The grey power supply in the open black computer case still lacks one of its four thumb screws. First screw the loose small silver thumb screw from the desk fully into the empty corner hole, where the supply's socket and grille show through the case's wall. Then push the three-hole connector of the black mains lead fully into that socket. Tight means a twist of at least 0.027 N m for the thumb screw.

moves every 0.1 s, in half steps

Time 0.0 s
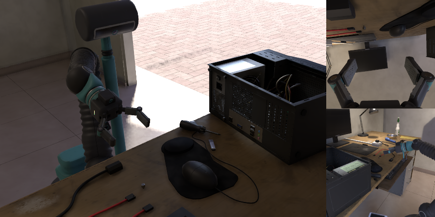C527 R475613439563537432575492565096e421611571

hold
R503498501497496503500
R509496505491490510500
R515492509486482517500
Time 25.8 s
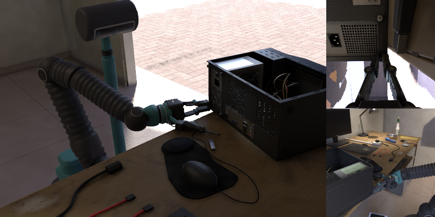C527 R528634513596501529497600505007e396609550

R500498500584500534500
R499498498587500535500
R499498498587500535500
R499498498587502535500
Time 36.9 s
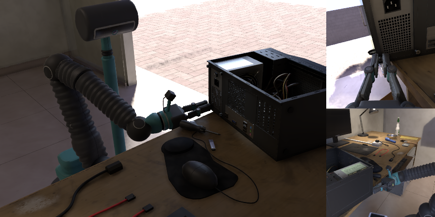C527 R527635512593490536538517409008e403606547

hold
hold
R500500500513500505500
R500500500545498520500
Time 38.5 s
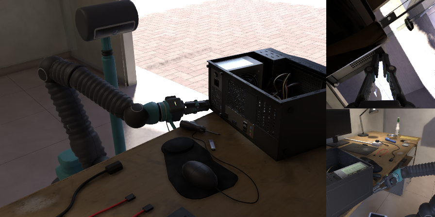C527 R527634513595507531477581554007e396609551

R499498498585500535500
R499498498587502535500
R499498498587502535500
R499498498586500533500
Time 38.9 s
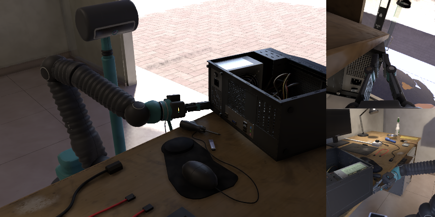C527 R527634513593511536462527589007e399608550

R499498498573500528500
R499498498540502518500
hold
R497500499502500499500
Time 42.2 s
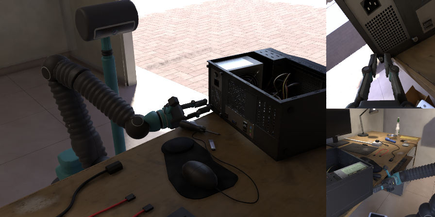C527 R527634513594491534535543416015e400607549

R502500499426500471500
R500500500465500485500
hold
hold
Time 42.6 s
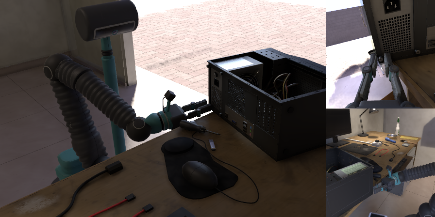C527 R527634513593489536538518409015e403606547

R500500500501500502485
hold
hold
hold
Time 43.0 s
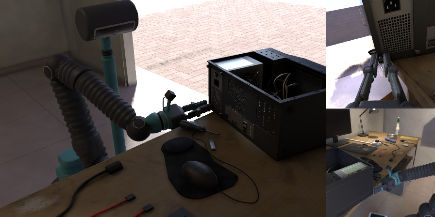C527 R527635513593490536538518409008e402606548

hold
hold
hold
R500500500521500508500
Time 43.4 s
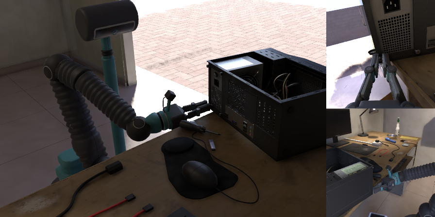C527 R527635513593490536538520409007e402606548

R500500500555500522500
R500500500577500532500
R500500500585498535500
R500498500585500535500
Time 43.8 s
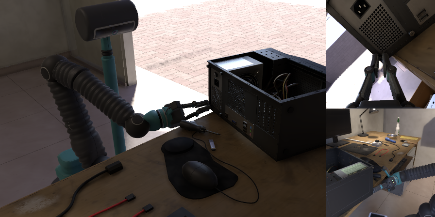C527 R527634513594493532529565430007e399608549

R500498500585500535500
R500498500587500535500
R498498501587500535500
R500498500587500535500
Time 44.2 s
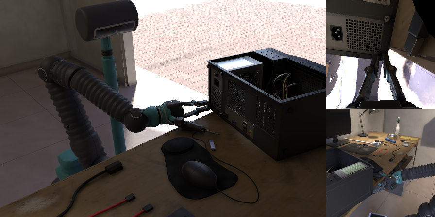C527 R527634513596500529503600491007e396609550

R500498500587500535500
R500498500585500535500
R500498500585500535500
R500498500586502533500
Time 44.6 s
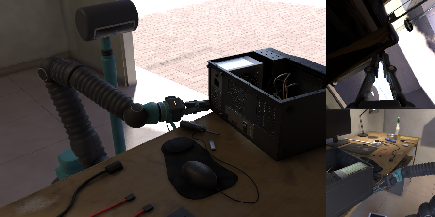C527 R527634513595506531480588544007e396609551

R500498500586502533500
R500498500587500535500
R499498498587500535500
R499498498587500535500
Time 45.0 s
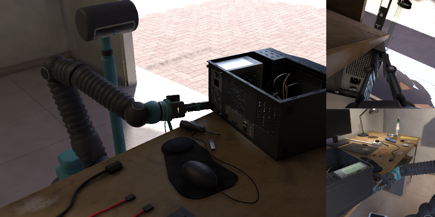C527 R527634513593510535464538585007e398608550

R499498498585500535500
R499498498564500527500
hold
R500498500507502501500
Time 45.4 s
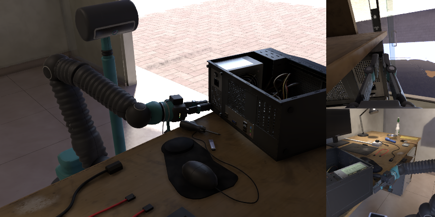C527 R527634512591511540461491592007e401607549

hold
hold
hold
R500500500500500500500
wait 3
R500500500500500500510
R500500500500500500508
hold
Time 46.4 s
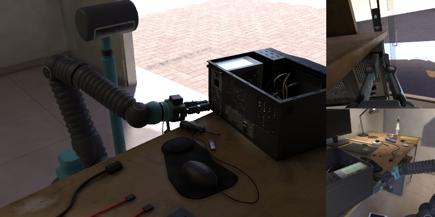C527 R527634512591511539462491592007e401607549

hold
hold
hold
R500500500497500497500
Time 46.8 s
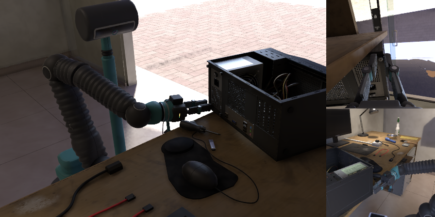C527 R527634513591511539462491592016e401607549

R500500500465500485500
R500498500428500470500
R498498501408500463500
R498500501405500460500
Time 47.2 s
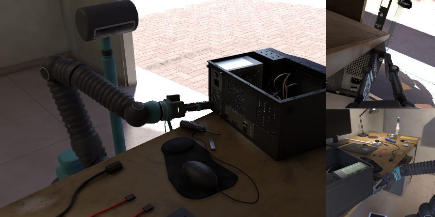C527 R527634513594509534466546582016e398608550

R498502501403500461500
R500502500403500461500
R501500502403500461500
R501500502405500460500
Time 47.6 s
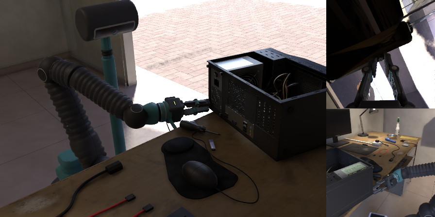C527 R527634513596504529487594530015e396609551

R498500501405500460500
R497502499403500461500
R499502498403500461500
R502500499403500461500
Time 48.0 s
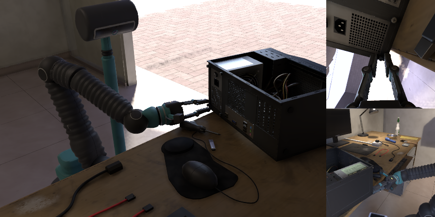C527 R527634513596497529512595470016e396609550

R502502499403500461500
R500502500403498461500
R500500500404498459500
R500500500407500461500
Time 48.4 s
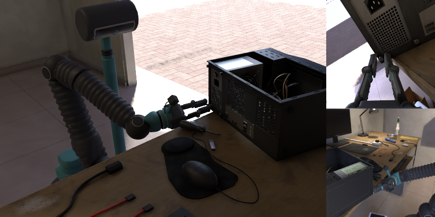C527 R527635513593490535536537414016e401607548

R501500497439500474500
hold
R500500500
R500500500500500500500
R500500500
hold
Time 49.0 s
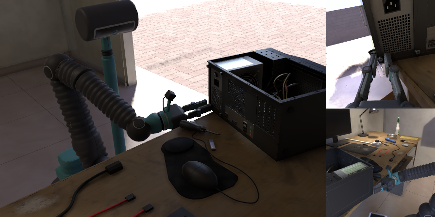C527 R527634512592490537538518409016e403606547

R500500500500500500484
hold
hold
hold
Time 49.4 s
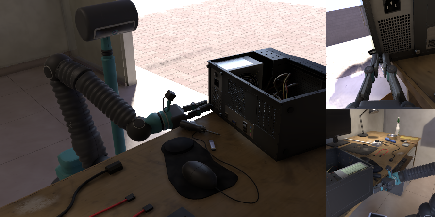C527 R527634512592490537538518409008e403606547

hold
hold
R500500500516500506500
R498500501548500521500
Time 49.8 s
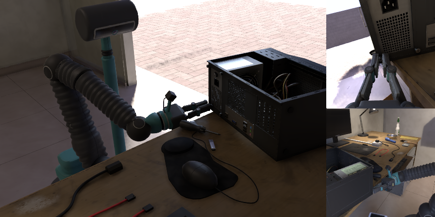C527 R527634513593490536537527411007e403606547

R498500501574500531500
R498500501585500535500
R498500501585500535500
R498498501585500535500
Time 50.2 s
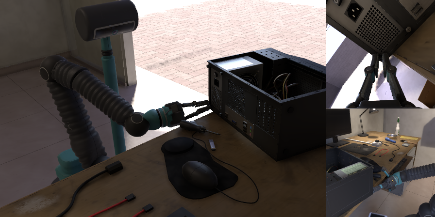C527 R527634513595494530523580444007e398608549

R498498501587500535500
R498498501587500535500
R500498500587500535500
R500498500587500535500
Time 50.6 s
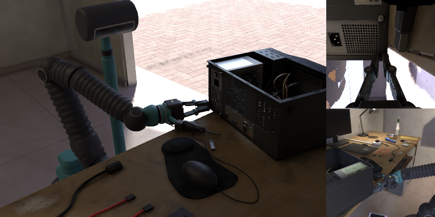C527 R527634513596501529498600504007e396609550

R500498500586500533500
R500498500584500534500
R500498500585500535500
R500498500587502535500
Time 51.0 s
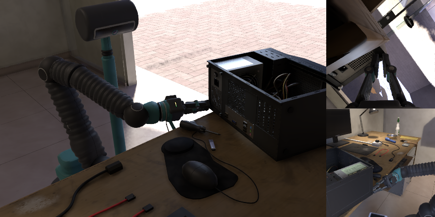C527 R527634513595507531476581554007e396609551

R500498500587502535500
R500498500587500535500
R499498498587500535500
R499498498586502533500
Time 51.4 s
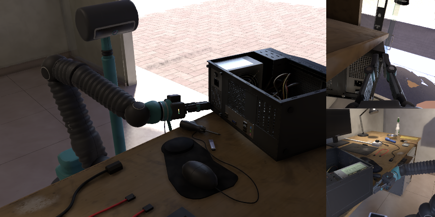C527 R527634513592511537462517591007e399608550

R499498498570502527500
R499498498537500515500
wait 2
R500500500500500500500
hold
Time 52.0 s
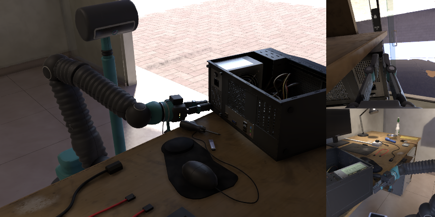C527 R527634513591511539461491592007e401607549

hold
hold
R500500500500500500510
R500500500500500500508
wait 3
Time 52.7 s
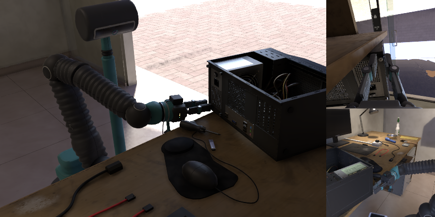C527 R527634513591511539461491592015e401607549

hold
hold
R500500500473500488500
R500498500434500472500
R498498501410500462500
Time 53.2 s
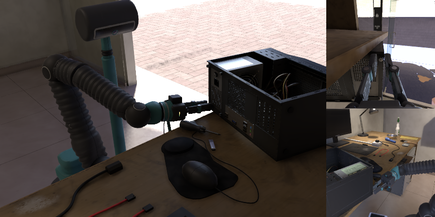C527 R527634513592511537462515591015e400608550

R498498501405500460500
R498500501405500460500
R500502500403500461500
R500502500403500461500
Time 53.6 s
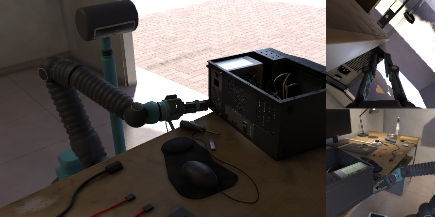C527 R527634513595507531476579556015e396609551

R499502503403500461500
R498500501405500460500
R500500500404500459500
R502502499402500459500
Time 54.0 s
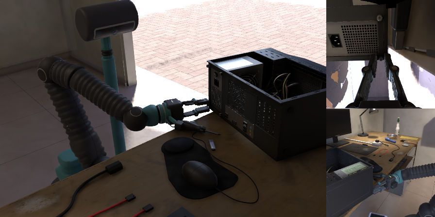C527 R527634513596499529504599491016e396609550

R500502500403500461500
R499502498403500461500
R499502498403500461500
R502500499405500460500
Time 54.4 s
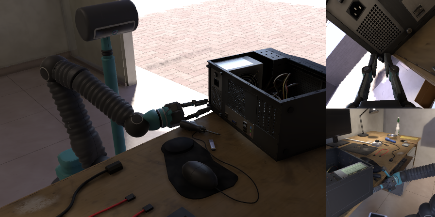C527 R527635513595493532529564429015e399608549

R500500500405500460500
R500500500431500471500
R500500500468500487500
hold
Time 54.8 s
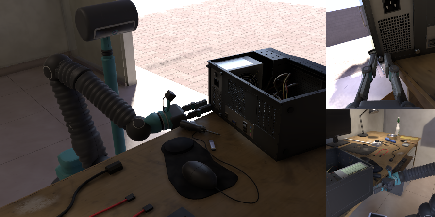C527 R527635513593490536537517409016e402606548

hold
R500500500500500500484
hold
hold
hold
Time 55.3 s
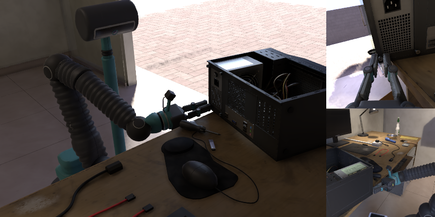C527 R527635513593490536537517409008e402606547

hold
hold
R500500500511500504500
R500498500542498517500
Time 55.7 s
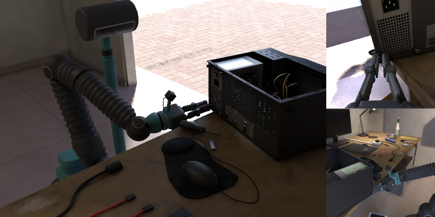C527 R527635513593490536537524410007e402607548

R500498500569498529500
R500498500581500533500
R498498501583502532500
R498498501584500534500
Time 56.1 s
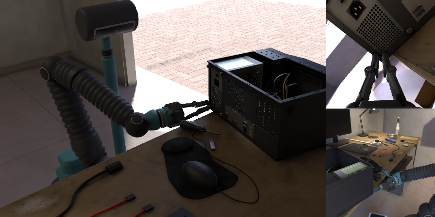C527 R527634513595494530524577441007e398608549

R498498501584498534500
R498498501583500532500
R500498500581500533500
R500498500582500534500
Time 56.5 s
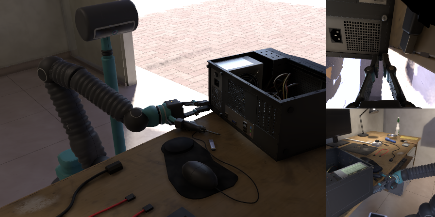C527 R527634513596500529501600496007e396609550

R500498500584500534500
R500498500584502534500
R500498500584500534500
R500498500584500534500
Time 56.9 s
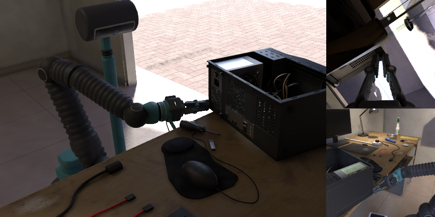C527 R527634513595506530479586547007e396609551

R499498498584500534500
R499498498584502534500
R499500498574502529500
R500500500544500516500
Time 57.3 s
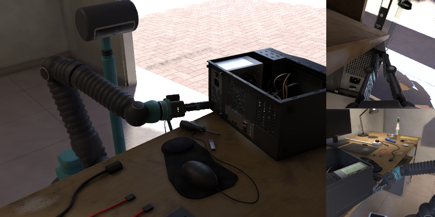C527 R527634513593510535464539585007e398608550

R500500500
R500500500503500501500
hold
R500500500500500500510
R500500500500500500508
hold
